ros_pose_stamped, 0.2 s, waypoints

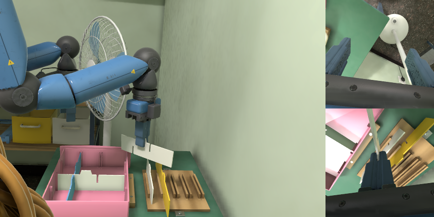R 480 -191 128, 0 0 -100, 89 45 0, 2. L 341 120 128, 0 0 -100, 0 100 0, 94. Base. Camera 110 -971 457, 47 85 -26, 88 -46 8
right_pose: {position: {x: 0.4803, y: -0.1911, z: 0.1285}, orientation: {x: 0.525, y: 0.851, z: 0.000, w: 0.002}}
right_gripper: {position: 0.0021}
left_pose: {position: {x: 0.3412, y: 0.1200, z: 0.1284}, orientation: {x: 0.000, y: -1.000, z: 0.000, w: 0.001}}
left_gripper: {position: 0.0940}
base: {forward: 0.0000, left: 0.0000, turn_left: 0.000}

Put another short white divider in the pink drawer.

right_pose: {position: {x: 0.4360, y: -0.1680, z: 0.1285}, orientation: {x: 0.421, y: 0.907, z: -0.002, w: -0.002}}
right_gripper: {position: 0.0001}
left_pose: {position: {x: 0.3405, y: 0.1201, z: 0.1281}, orientation: {x: 0.000, y: -1.000, z: 0.000, w: 0.000}}
base: {forward: -0.0001, left: 0.0001, turn_left: 0.000}
